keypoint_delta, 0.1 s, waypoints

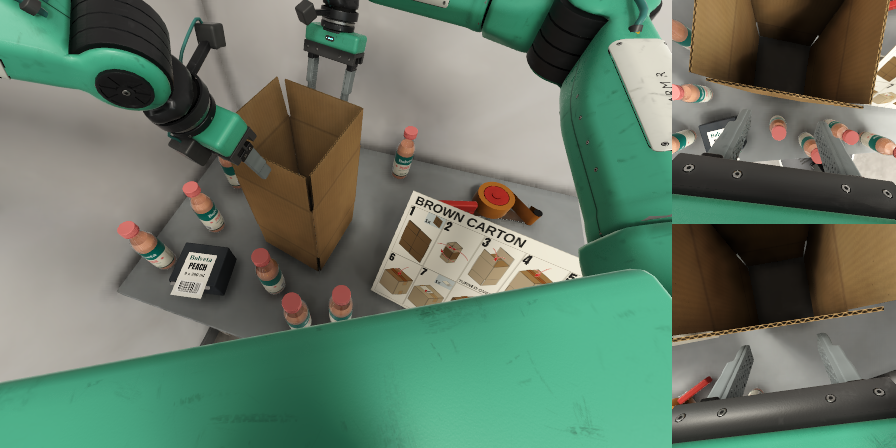R -19 378 556, -18 94 -29, -87 -1 50, 70. L -146 329 318, 18 94 30, 86 -1 -51, 69. Base. Head -10 58. Camera 748, 0 85 52, 100 0 0

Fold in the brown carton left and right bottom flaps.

R500500500501501501501501500 L500532502496500501505499499 B500500500 E504498
